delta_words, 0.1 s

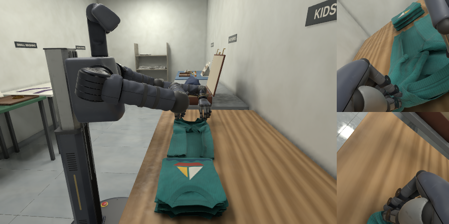R 48 399 1167, 1 100 -10, 24 9 97, 0, tips 16 40 126, 21 53 126, 5 49 126, -13 47 122, -28 49 109. L 206 398 1146, -4 93 -36, -3 36 93, 0, tips 14 -42 125, 22 -52 126, 2 -51 126, -13 -47 122, -28 -49 109. Base. Camera 443, 0 29 96, 100 2 0

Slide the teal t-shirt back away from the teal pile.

R right 1 down 6 away 11 cw 1t505542477i498476489m499488493r500500500l500500500 L right 2 down 6 away 14 tipaway 0t506461478i497522490m503513493r500499500l500499500 B500500500
